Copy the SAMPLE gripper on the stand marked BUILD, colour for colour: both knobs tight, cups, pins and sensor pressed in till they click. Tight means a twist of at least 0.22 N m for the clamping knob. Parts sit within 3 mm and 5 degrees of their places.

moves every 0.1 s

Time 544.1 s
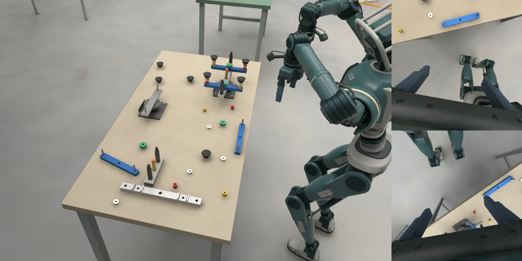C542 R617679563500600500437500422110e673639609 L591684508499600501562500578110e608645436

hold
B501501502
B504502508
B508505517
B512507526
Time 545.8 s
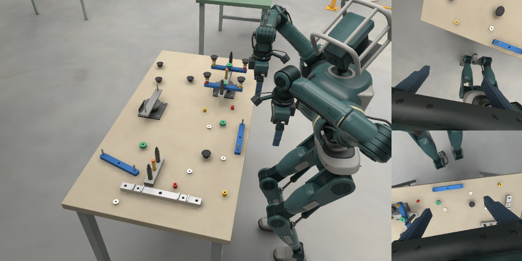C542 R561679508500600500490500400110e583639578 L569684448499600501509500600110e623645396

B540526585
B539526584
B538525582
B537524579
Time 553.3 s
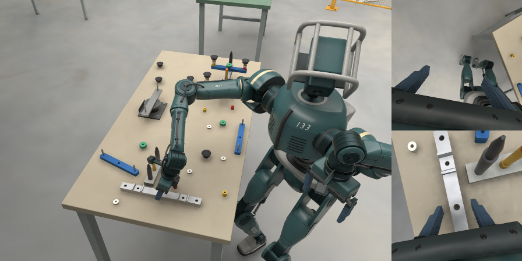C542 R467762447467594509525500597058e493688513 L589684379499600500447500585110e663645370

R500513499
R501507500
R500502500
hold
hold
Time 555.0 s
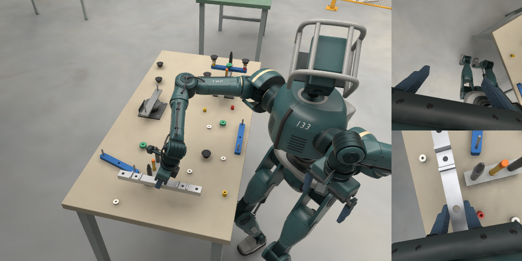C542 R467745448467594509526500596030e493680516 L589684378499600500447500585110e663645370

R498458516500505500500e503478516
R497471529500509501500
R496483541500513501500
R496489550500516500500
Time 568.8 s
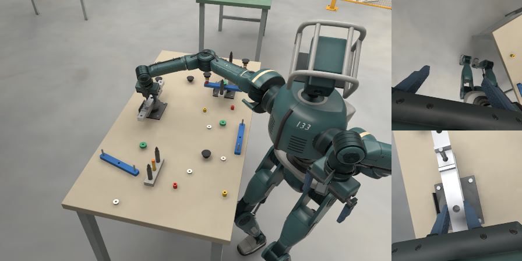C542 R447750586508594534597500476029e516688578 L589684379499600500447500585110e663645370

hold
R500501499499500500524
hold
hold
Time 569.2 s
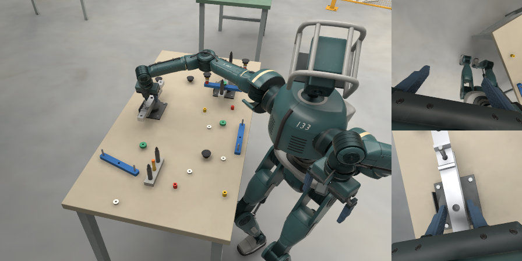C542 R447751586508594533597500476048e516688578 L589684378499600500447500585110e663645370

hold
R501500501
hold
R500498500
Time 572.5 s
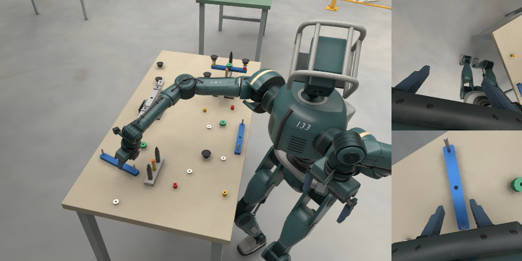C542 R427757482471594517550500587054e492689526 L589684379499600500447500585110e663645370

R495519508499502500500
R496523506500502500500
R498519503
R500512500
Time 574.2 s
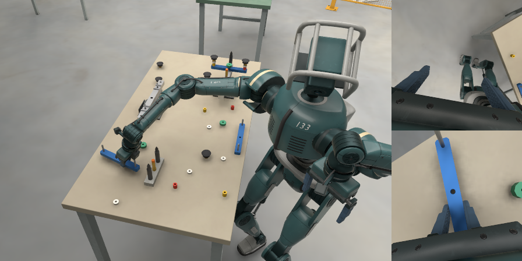C542 R426760488470594517551501586028e493691532 L589684378499600500447500585110e663645370

R512476541501496500500
R513478544500495500500e514486549
R513478545500495500500
R514478546500495500500
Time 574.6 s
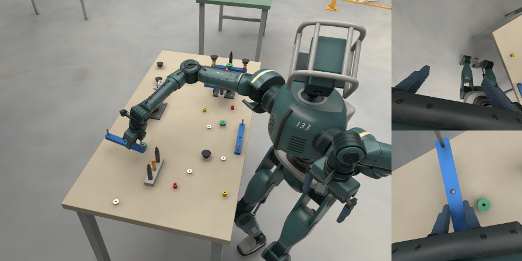C542 R432751506469594514545501589028e498686553 L589684379499600500447500585110e663645370

R514478545501495500500
R513478545501496500500
R513478545501496500500
R513479546500495500500
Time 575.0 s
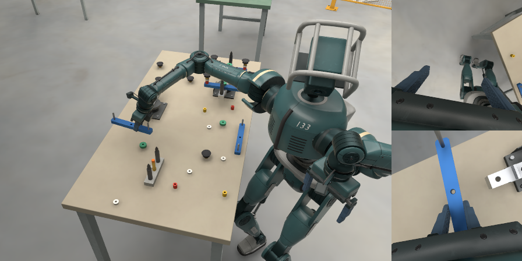C542 R437743523468594513539500592028e509685570 L589684379499600500447500585110e663645370

R514481546500495500500
R514484547500495500500
R514486547501495500500
R514489548501495500500
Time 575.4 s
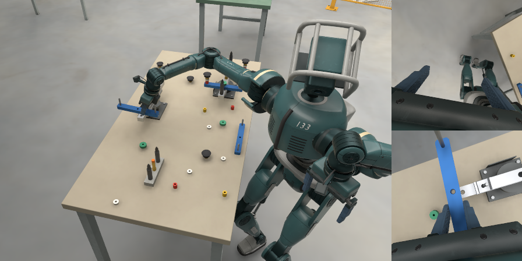C542 R444735545467594510531501595028e522688584 L589684379499600500447500585110e663645370

R513493543500496500500
R510498535500497500500
R506500522
R503500510501499501500
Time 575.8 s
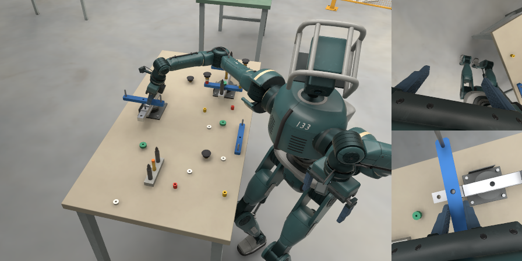C542 R448734560467594508526501597028e532691590 L589684379499600500447500585110e663645370

hold
hold
hold
R500504499500499500500
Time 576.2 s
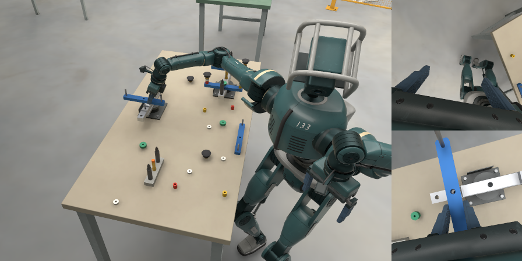C542 R449734561467594509526500597028e533691591 L589684379499600500447500585110e663645370

R500509499
R500511500
R501509500
R501508500
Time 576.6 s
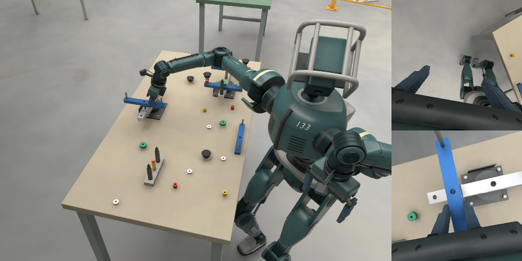C542 R449738561467594508525500597028e533691591 L589684379499600500447500585110e663645370

R500508500
R500511499e501503499
R500512499e501504500
R500511499
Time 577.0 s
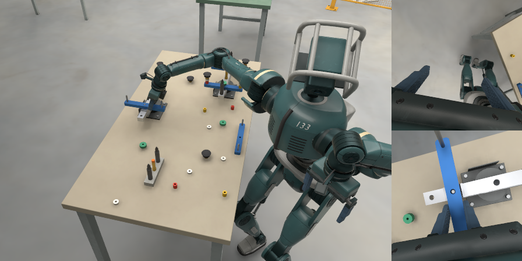C542 R449743561467594508525500597028e533692591 L589684379499600500447500585110e663645370

R500510499
R500507499
hold
hold
hold
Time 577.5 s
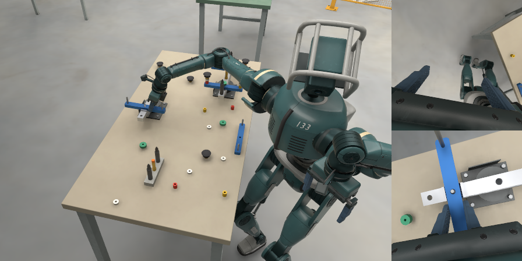C542 R449745561466594509525500597028e533692591 L589684379499600500447500585110e663645370

R500502499500499500530
hold
hold
hold
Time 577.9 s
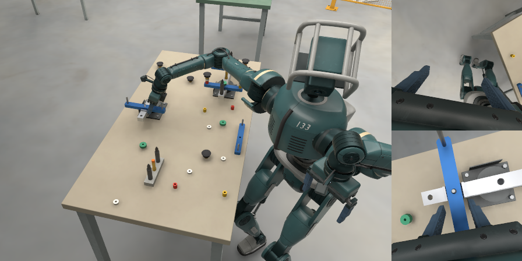C542 R448746560466594508524500597049e533692591 L589684378499600500447500585110e663645370

hold
hold
R500492498499499499500
R499479492499498498500
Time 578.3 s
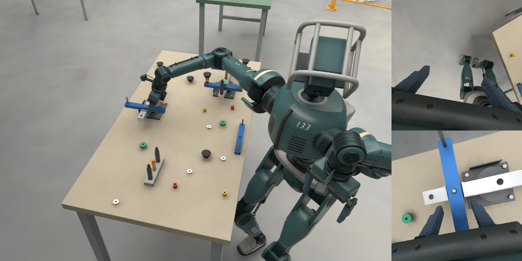C542 R449745560467594508524501597058e533692591 L589684379499600500447500585110e663645370

R497473481500495496500
R495478467499491493500
R493489456499487490500
R493501450499485489500
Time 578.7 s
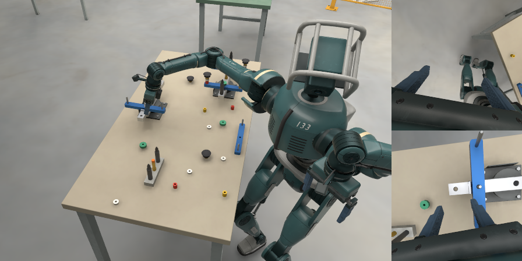C542 R446736545477597502509500600058e524689585 L589684379499600500447500585110e663645370

R493513449500485489500
R494523451500486489500
R494531455500487490500
R494536459501488491500e472499464
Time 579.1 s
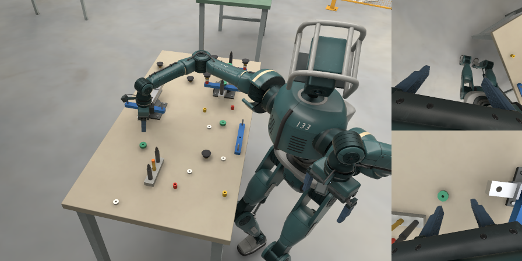C542 R444744527491600499491500600058e509686571 L589684378499600500447500585110e663645370

R495536465501489493500e476502466
R497530472501491495500e482502471
R498520483500495496500e488505480
R499507492e495502491
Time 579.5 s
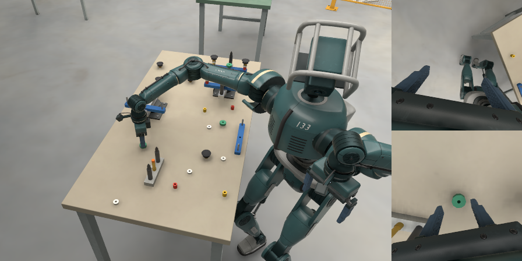C542 R442757515500600500478500598058e501687558 L589684378499600500447500585110e663645370

hold
R500500500500499501500
hold
R500500501500500500500
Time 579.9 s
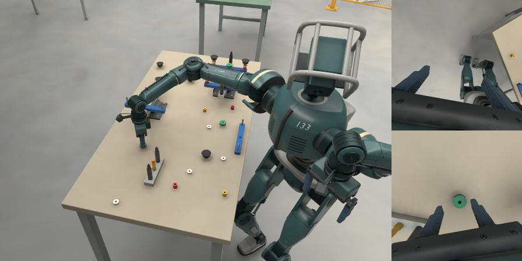C542 R442757514500600500477500597058e501687558 L589684379499600500447500585110e663645370

hold
hold
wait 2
R500506503
R500513505
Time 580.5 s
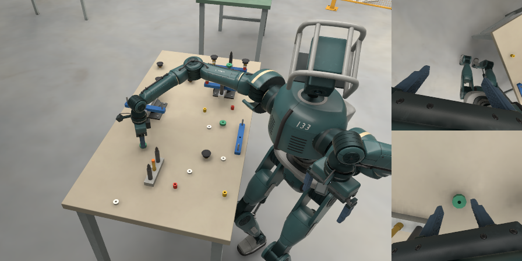C542 R442758515500600499478500597058e501687558 L589684378499600500447500585110e663645370

R500518505
R499518502
R500515500
R500510500
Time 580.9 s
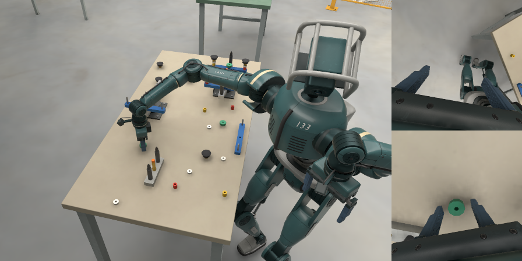C542 R442765516500600500478500597058e501690558 L589684379499600500447500585110e663645370

R500505500
R500502500
hold
hold
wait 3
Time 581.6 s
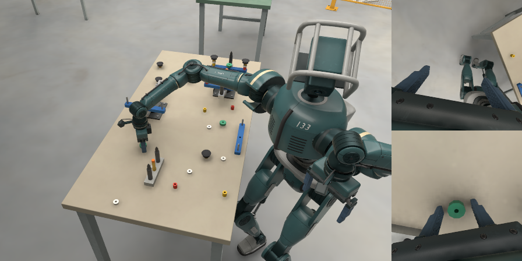C542 R442767516500600500478500597058e501690558 L589684379499600500447500585110e663645370

R500500499
hold
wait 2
R500500500500500500460
R500500500500500500460
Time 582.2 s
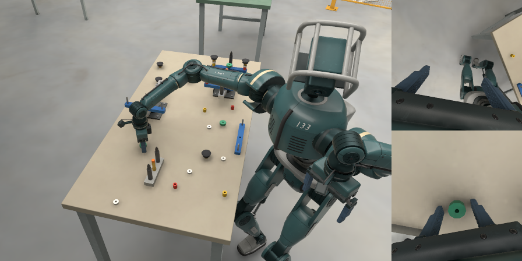C542 R442767516500600500478500597053e501690558 L589684379499600500447500585110e663645370

R500500500500500500460
R500500500500500500460
R500500500500500500461
hold
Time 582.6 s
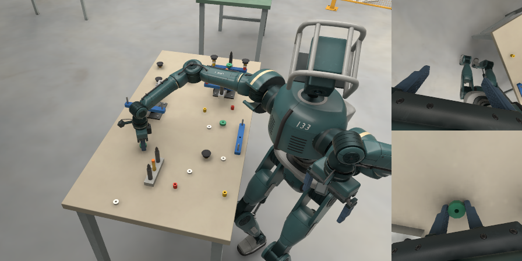C542 R442767516500600500478500597033e501690558 L589684379499600500447500585110e663645370

R500491500
R499475500
R499459500
R500451500
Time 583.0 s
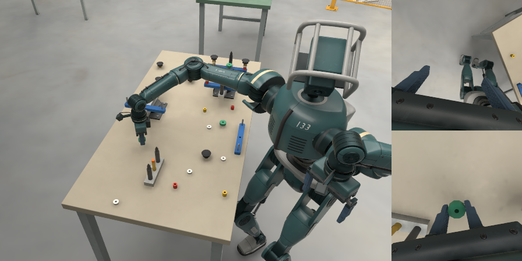C542 R442755516500600499478501597033e501688559 L589684379499600500447500585110e663645370

R500447501e503483504
R500446501e502481501
R500445500
R500446500501500500500
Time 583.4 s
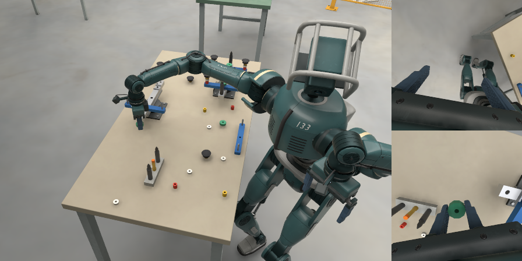C542 R442734516500600499477501597033e503681560 L589684379499600500447500585110e663645370

R500451499
R500460500
R500474500
R500489500
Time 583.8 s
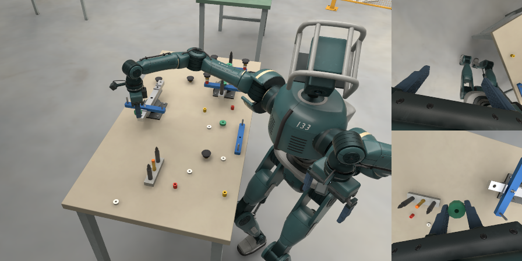C542 R442717516500600500477500597033e502676559 L589684379499600500447500585110e663645370

hold
hold
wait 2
R499504516500505500500
R499508532500511500500
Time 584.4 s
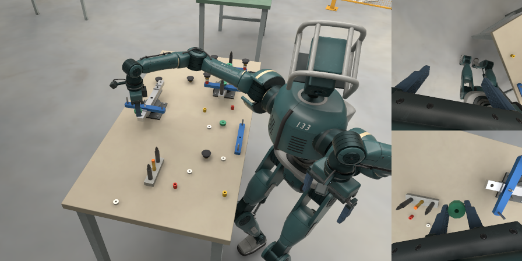C542 R442718520500600500482500598033e503676559 L589684378499600500447500585110e663645370

R499512545500514500500e513506523
R499513549500515500500e514506523
R499513551500516500500
R499513551500517500500
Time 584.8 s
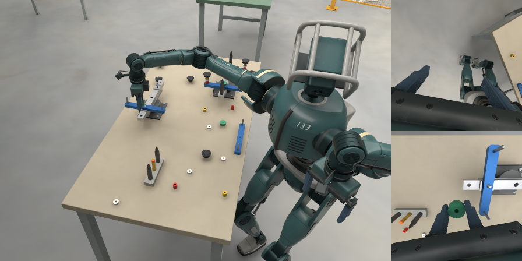C542 R441723541500600500505500600033e509679569 L589684379499600500447500585110e663645370

R499513552500517500500
R499512550500516500500
R499510542501513500500
R499508531501510500500
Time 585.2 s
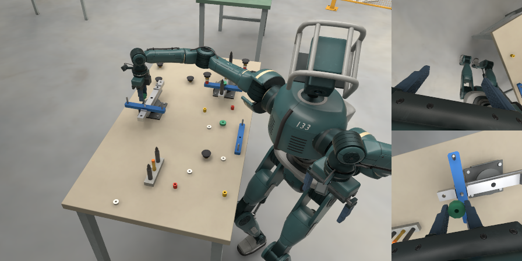C542 R441728560500600500526500597033e513683575 L589684379499600500447500585110e663645370

R500505517
R500502506500502500500
hold
hold
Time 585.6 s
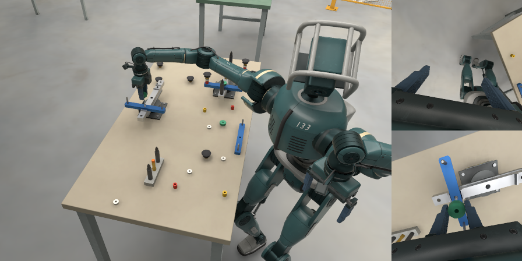C542 R441729563500600500529500596033e514684576 L589684379499600500447500585110e663645370

hold
hold
R500507499
R500515498
R500520499
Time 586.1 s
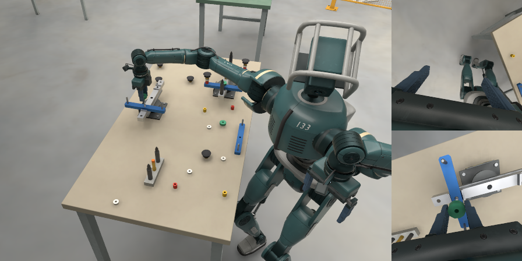C542 R441732562500600500529500596033e514684576 L589684379499600500447500585110e663645370

R500519499
R501515500
R501510500
R500509500
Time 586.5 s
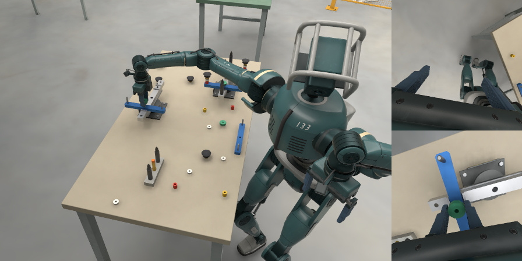C542 R441738562500600500529500596033e514686577 L589684379499600500447500585110e663645370

R500510500
hold
hold
hold
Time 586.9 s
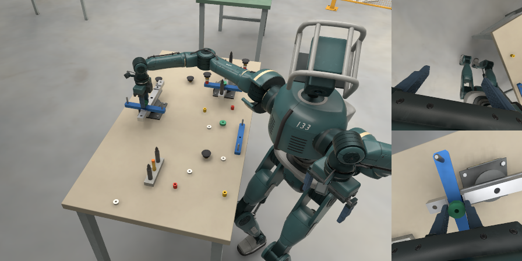C542 R441741563500600500530500596033e515686577 L589684379499600500447500585110e663645370

R499502499500522500500
R499502499500544501500e500497499
R499501499500553501500
R499501499500554500500
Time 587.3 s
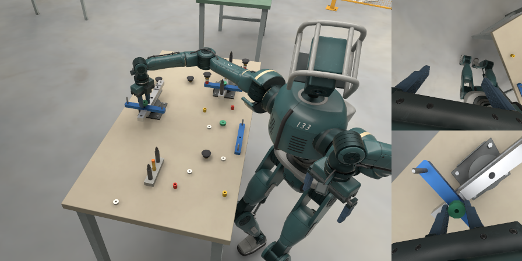C542 R441741563500600500564500576033e515685577 L589684379499600500447500585110e663645370

R500501499499554500500
R500501499499555501500
R500501499500555501500
R500501499500554501500
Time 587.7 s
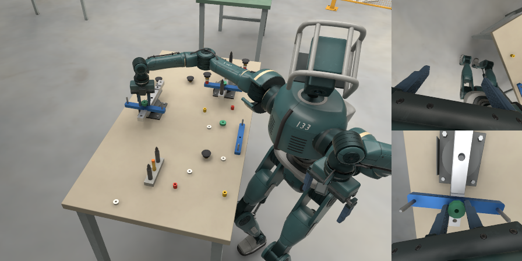C542 R441741563500600500600500498033e515686577 L589684379499600500447500585110e663645370

R500501499499554501500
R500501499499554501500e501498500
R500501499499555501500
R500501499499555500500
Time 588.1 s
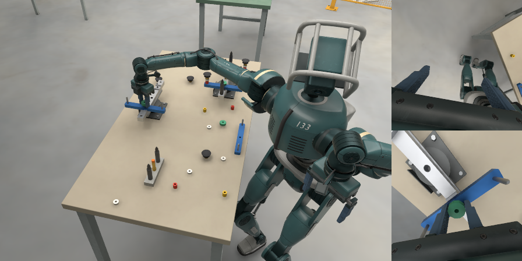C542 R441741563500600500570500428033e515686577 L589684379499600500447500585110e663645370

R500501499500554500500
R500501499500554500500
R500501499499554501500
R500501499500555501500e500497499
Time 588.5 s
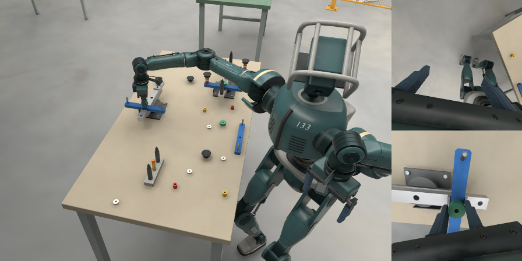C542 R441741563500600500498500400033e515686577 L589684379499600500447500585110e663645370

R500501499500555500500
R500501499499554500500
R500501499499554501500
R500501498499554501500
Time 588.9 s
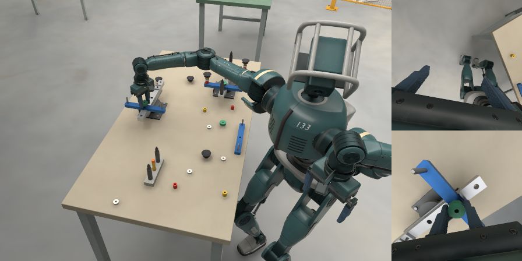C542 R441741563500600500428500431033e515686577 L589684379499600500447500585110e663645370

R500501498499554500500
R500500498499555500500
R500500498499555501500
R500500498499554501500e501497500
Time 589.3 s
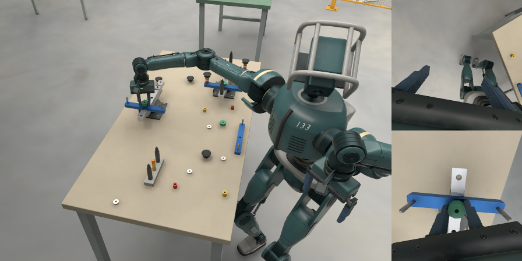C542 R441741563500600500400500503033e515686577 L589684379499600500447500585110e663645370

R500500498499554501500
R500500498500555501500
R499500498500554501500
R499500498500550501500
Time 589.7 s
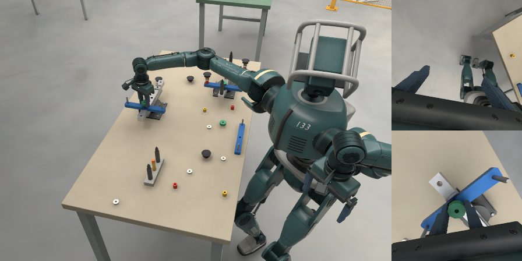C542 R441741563500600500425500566032e514685577 L589684379499600500447500585110e663645370

R499500499500533501500
hold
hold
hold
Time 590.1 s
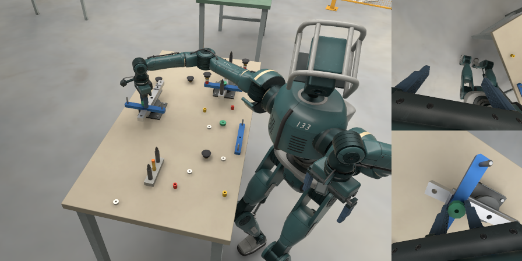C542 R441741563500600500455500589032e514686577 L589684379499600500447500585110e663645370

R499500498500500501513
hold
hold
R500500501
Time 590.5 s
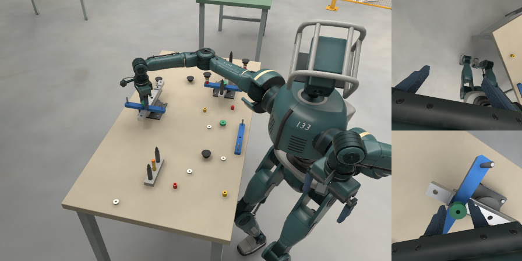C542 R441741562500600500455500589045e514686577 L589684378499600500447500585110e663645370

R500500501500489500500
R500500500500468500500
R500500500500452500500
R500500501500447499500e501497499
